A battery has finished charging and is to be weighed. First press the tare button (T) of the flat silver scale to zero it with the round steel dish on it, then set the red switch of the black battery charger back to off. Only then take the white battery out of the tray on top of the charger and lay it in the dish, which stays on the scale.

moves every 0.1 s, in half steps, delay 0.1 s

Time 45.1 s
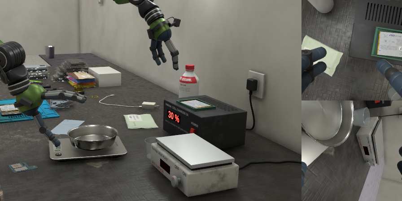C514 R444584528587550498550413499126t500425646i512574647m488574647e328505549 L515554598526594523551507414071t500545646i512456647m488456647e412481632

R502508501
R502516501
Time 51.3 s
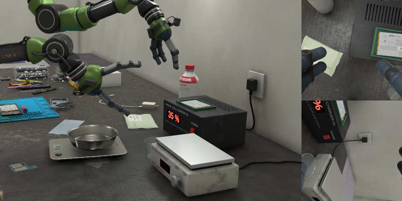C514 R486566551598521507521402501126t500424646i512574647m488574647e348542551 L515553598527594523550506414071t500545646i512456647m488456647e413523632

Re509546500 Le514534493
Re510546498 Le516534494
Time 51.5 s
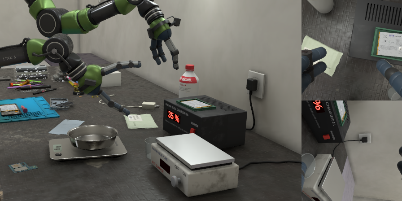C514 R486566551598521507521402501126t500424646i512574647m488574647e349546551 L515553598527594523551506414071t500545646i512456647m488456647e414526631

Re512546499 Le516534494
Re512546499 Le516534494
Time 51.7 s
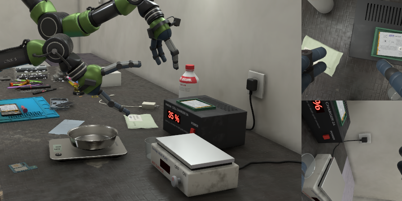C514 R486565551598521507521402501126t500424646i512574647m488574647e349550551 L515553598527594523551506414071t500545646i512456647m488456647e415530631

Re513546499 Le516532494
Re513544499 Le517532492
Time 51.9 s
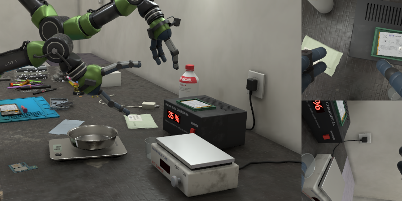C514 R486566551598521507521402501126t500424646i512574647m488574647e350555551 L515553598527594523550506414071t500545646i512456647m488456647e417533630

Re516544498 Le517530492
Re516544498 Le517530492
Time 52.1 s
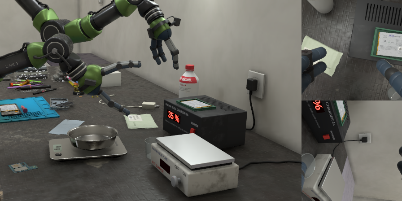C514 R486566551598521507521402501126t500424646i512574647m488574647e351559551 L515553598527594523550506414071t500545646i512456647m488456647e418536630

Re518544499 Le519530493
Re518544499 Le519530493
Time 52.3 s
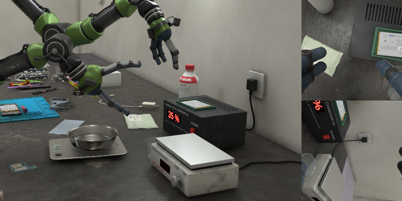C514 R486566551598521507521402501126t500424646i512574647m488574647e352563551 L515553598527594523550506414071t500545646i512456647m488456647e419539629

Re519542497 Le519528493
Re521540498 Le519526493
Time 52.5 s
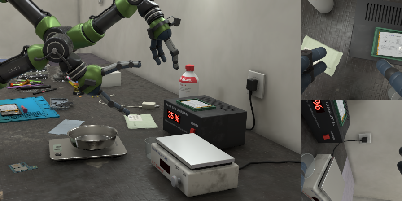C514 R486566551598521507521402501126t500424646i512574647m488574647e354567551 L515553598527594523551506414071t500545646i512456647m488456647e421542629

Re521540498 L497500501e519526493
Re521540498 Le519526493
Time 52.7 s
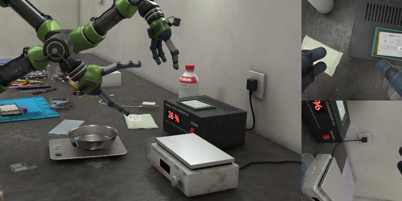C514 R486566551598521507521402501126t500424646i512574647m488574647e355570551 L515553598527594523551506414071t500545646i512456647m488456647e422544628

R498500499e522540499 Le519524493
Re522538499 Le519524493
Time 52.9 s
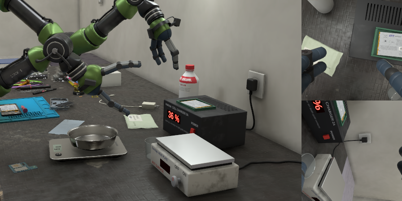C514 R486566551598521507521402501126t500424646i512574647m488574647e357574551 L515553598527594523551506414071t500545646i512456647m488456647e423547628

Re522536499 Le517522492
Re521532498 Le516518494
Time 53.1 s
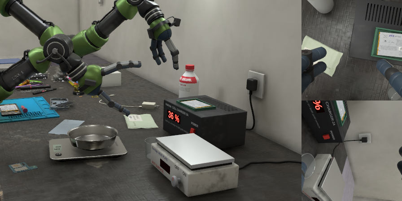C514 R486566551598521507521402501126t500424646i512574647m488574647e359578551 L515553598527594523550506414071t500545646i512456647m488456647e425549627

Re518526499 Le513514495
Re516522498 Le511512494
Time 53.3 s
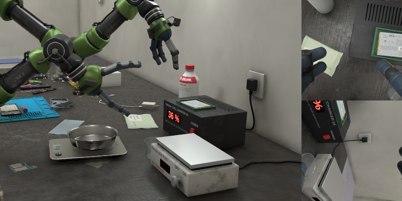C514 R486566551598521507521402501126t500424646i512574647m488574647e360580551 L515553598527594523550506414071t500545646i512456647m488456647e426551627

Re516520498 Le511512496
Re516520498 Le511510496
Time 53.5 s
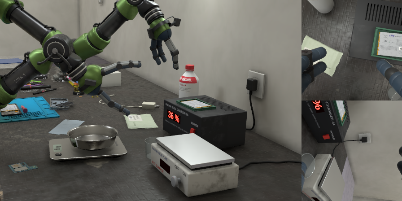C514 R486566551598521507521402501126t500424646i512574647m488574647e361582551 L515553598527594523550506414071t500545646i512456647m488456647e427552626

Re513518499 Le509510495
Re512514499 Le508508497
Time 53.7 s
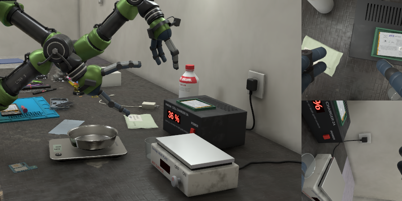C514 R486566551598521507521402501126t500424646i512574647m488574647e362584551 L515553598527594523550506414071t500545646i512456647m488456647e428553626

Re509512500 Le506506496
R497500501 L496500498
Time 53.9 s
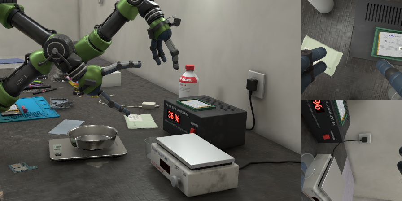C514 R486566551598521507521402501126t500424646i512574647m488574647e363585551 L515553598527594523551506414071t500545646i512456647m488456647e428553626

Re507508499 Le505504498
hold
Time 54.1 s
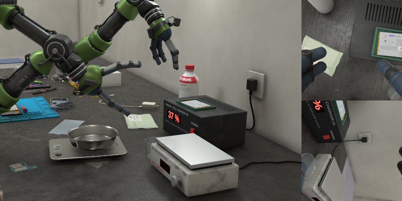C514 R486566551598521507521402501126t500424646i512574647m488574647e363586551 L515553598527594523551506414071t500545646i512456647m488456647e428554626

L497500501
hold
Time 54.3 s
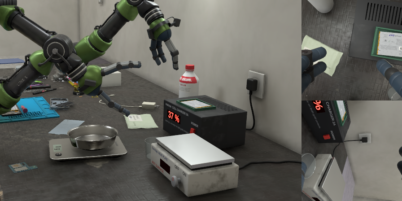C514 R486566551598521507521402501126t500424646i512574647m488574647e364586551 L515553598526594523551506414071t500545646i512456647m488456647e429554625

hold
hold
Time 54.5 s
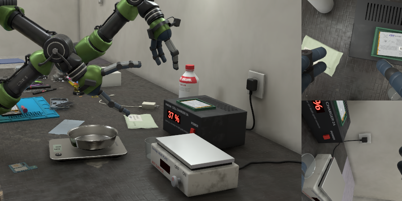C514 R486566551598521507521402501126t500424646i512574647m488574647e364586551 L515553598527594523551506414071t500545646i512456647m488456647e429554625

R518502499
R539506500
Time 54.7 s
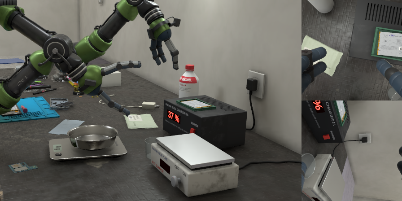C514 R486566551598521507521402501126t500424646i512574647m488574647e364586551 L515553598527594523551506414071t500545646i512456647m488456647e429554626

R566512499
R585518501
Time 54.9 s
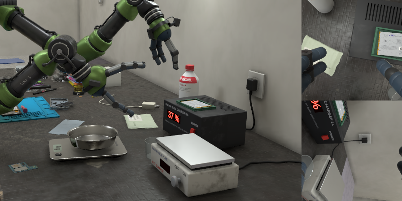C514 R492567551598521507521402501126t500424646i512574647m488574647e368584551 L515553598527594523551506414071t500545646i512456647m488456647e429554626

R603524500
R611528502
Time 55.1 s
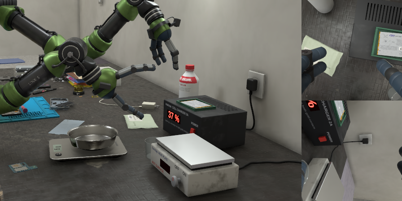C514 R501569551598521507521402501126t500424646i512574647m488574647e373579551 L515554598527594523551506414071t500545646i512456647m488456647e429555626

R614534501
R611538502
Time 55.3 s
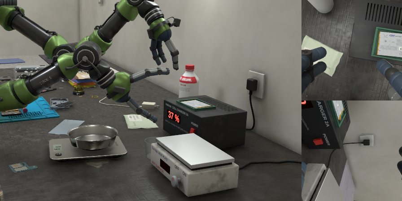C514 R511572551598521507520402501126t500424646i512574647m488574647e379573551 L515554598527594523551506414071t500545646i512456647m488456647e429555625

R598542502
R582542504
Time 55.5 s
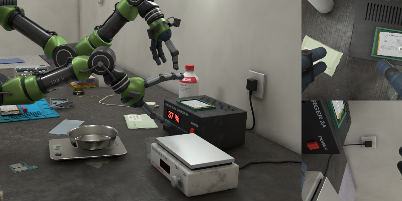C514 R521576551598520507520402501126t500424646i512574647m488574647e386566551 L515554598527594523551506414071t500545646i512456647m488456647e429555625

R560538503
R540530503
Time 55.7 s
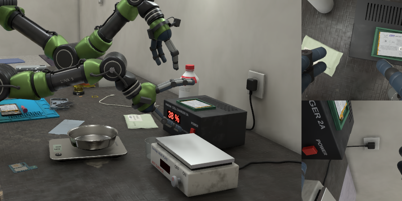C514 R528580552598520507520402501126t500424646i512574647m488574647e390560551 L515554598527594523551506414071t500545646i512456647m488456647e429555625

R526520505
R519510506
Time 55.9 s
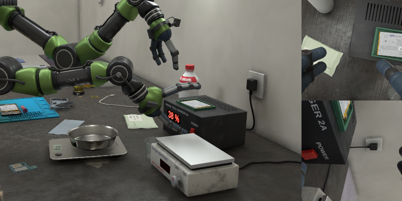C514 R531582552598520507520402501126t500424646i512574647m488574647e393556551 L515554598527594523551506414071t500545646i512456647m488456647e429555626

R514502508
R512500508
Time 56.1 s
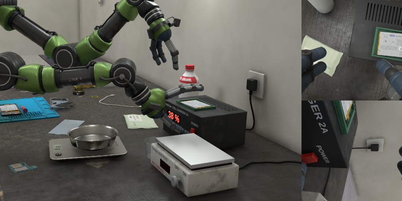C514 R532582553598520507520402501126t500424646i512574647m488574647e395553551 L515554598527594523551506414071t500545646i512456647m488456647e429555626

R510498507
R510496507t500501500
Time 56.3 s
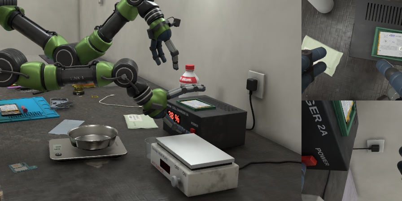C514 R534583553598521507521402502126t500423645i512574647m488574647e396550551 L515554598527594523551506414071t500545646i512456647m488456647e429555625

R505496504
Rt500504501
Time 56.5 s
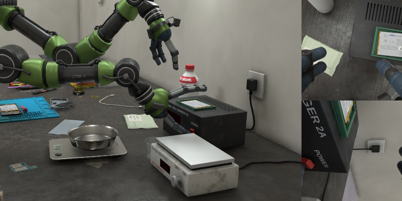C514 R534583553597521507521402502126t500422644i512574647m488574647e396549551 L515553598527594523550506414071t500545646i512456647m488456647e429555625

Rt500505502
Rt500506502
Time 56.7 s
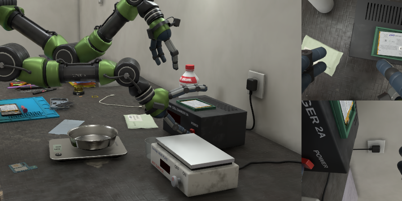C514 R534583553597522507522402502126t500422644i512574647m488574647e397548552 L515554598527594523551507414071t500545646i512456647m488456647e429555625

Rt500506503 L498498499
R497494501501502498500t500506503
R490482498502506496500t500507503
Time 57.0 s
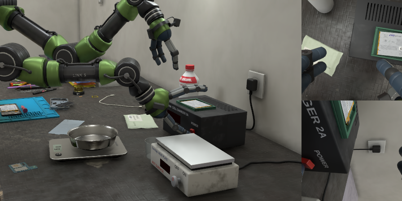C514 R534583553597522507522402502126t500422644i512574647m488574647e397548552 L515553598527594523551506414071t500545646i512456647m488456647e429555625

R477468492502510495500t500507503
R465444480501516494500t500507503 L497498501
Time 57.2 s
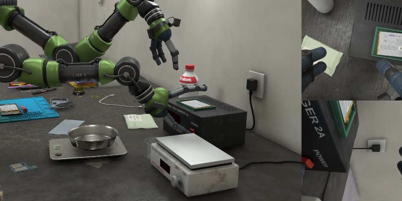C514 R533581553598522505522402501126t500424645i512574647m488574647e395551552 L515554598526594523551507414071t500545646i512456647m488456647e429554625

R455424469501520494500 L498498499
R449410453500520496500t500501501 L508500493
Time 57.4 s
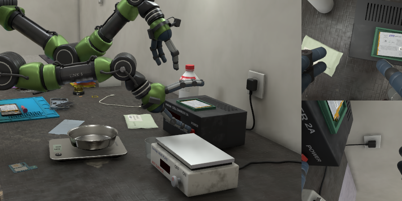C514 R530575551598520499520402500126t500429647i512574647m488574647e392557552 L515554598526594523551506414071t500545646i512456647m488456647e429554626

R446406440502520496500t500497499 L519506482
R444410424502518496500t500496498 L535512470
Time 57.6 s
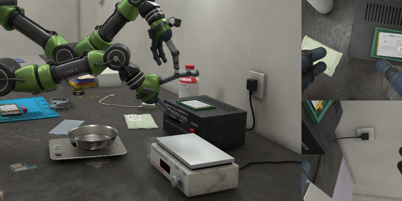C514 R525567546598519494519402499126t500428647i512574647m488574647e390560551 L516554597526594523551507414071t500545646i512456647m488456647e429553625

R442418415501516498500 L546520461
R439426407499514497500 L555526455
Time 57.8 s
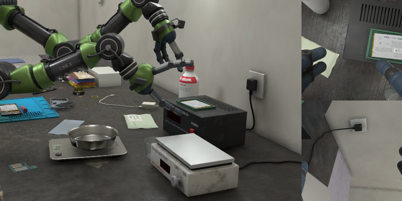C514 R521559539598519489518402498126t500426646i512574647m488574647e388563549 L521556594526594523551507414071t500545646i512456647m488456647e430550624

R439432402499512497500 L559532452
R436440399499510497500 L558540454
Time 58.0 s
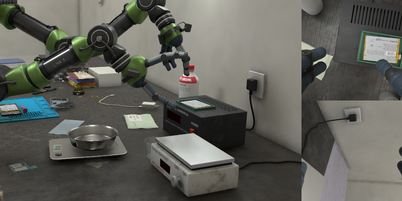C514 R515553530597518485518402497126t500425645i512574647m488574647e387564546 L526559590526594523551507414071t500545646i512456647m488456647e432545622

R436444394501510498500 L557546456
R436452394501510498500 L548552462501502498500
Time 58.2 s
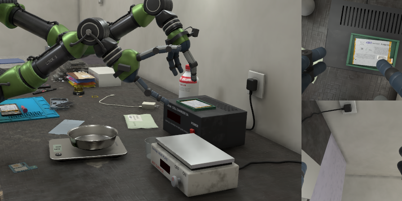C514 R510548521597517482517402497126t500425645i512574647m488574647e385566542 L531563586526594523551507414071t500545646i512456647m488456647e434540620

R436458394501510498500 L538556469
R438464398 L525554478
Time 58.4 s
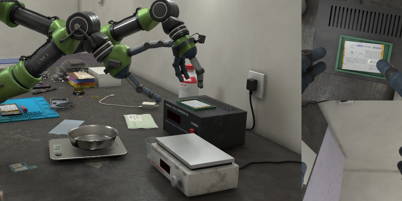C514 R504545511596517479517401496126t500425645i512574647m488574647e384567537 L535568583526594524550508414071t500545646i512456647m488456647e435535619

R442468404498506499500 L515550487
R453474420 L507538494
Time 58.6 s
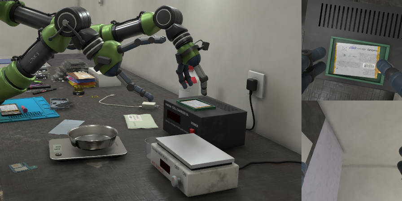C514 R499542502596517478516401496126t500425645i512574647m488574647e382567533 L537573581526594524550508414071t500545646i512456647m488456647e436532618

R463482440500504500500 L501526498
R476488465
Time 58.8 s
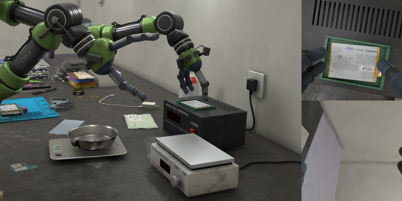C514 R496540496596517477516401496126t500425645i512574647m488574647e381567530 L538575581526594523550508414071t500545646i512456647m488456647e436532618

hold
hold
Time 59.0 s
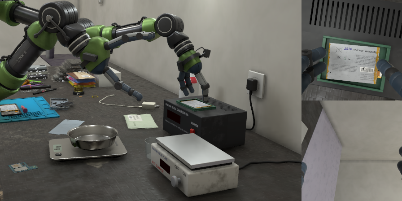C514 R494539494596517476516401495126t500425645i512574647m488574647e381567529 L538576580526594523550507414071t500545646i512456647m488456647e436532618

hold
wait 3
L494498504
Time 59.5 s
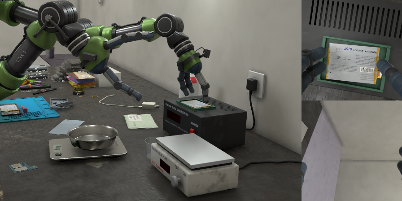C514 R494539494596517476516401495126t500425645i512574647m488574647e381567529 L538576580526594523550507414071t500545646i512456647m488456647e435532618

hold
hold
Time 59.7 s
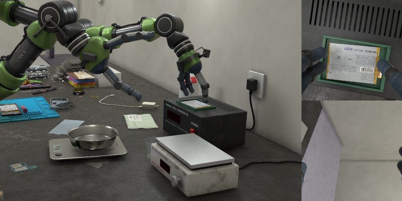C514 R494539494596517476516401495126t500425645i512574647m488574647e381567529 L538576581527594523550507414071t500545646i512456647m488456647e435533618

hold
hold
L496502500
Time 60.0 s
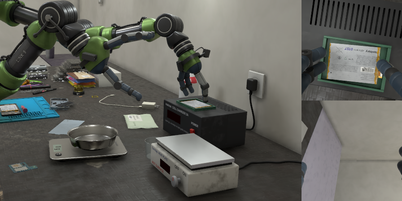C514 R495539494596517476516401495126t500425645i512574647m488574647e381567529 L538576581526594523550507414071t500545646i512456647m488456647e435533619

L496508500
L496514500499502502500
